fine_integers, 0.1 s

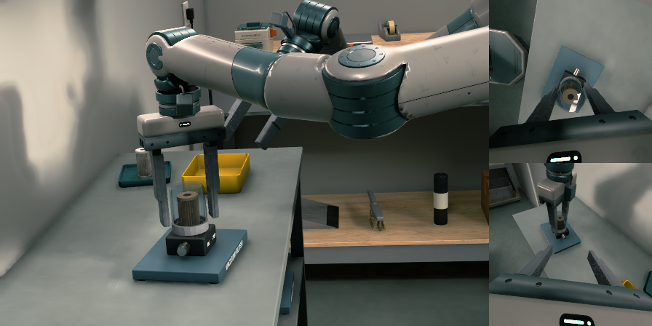R 647 -100 162, 57 46 -68, 62 -78 -1, 90. L 747 51 81, 0 0 -100, 96 29 0, 69. Camera 675 1282 520, -2 -96 -28, -100 4 -7
64713,-9989,16157,-25038,-8749,-10958,9001,74703,5074,8086,-18683,-25241,-50,6918

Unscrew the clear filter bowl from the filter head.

64720,-9988,16147,-25052,-8757,-10951,9001,74708,5057,8088,-25075,-18894,-59,6918
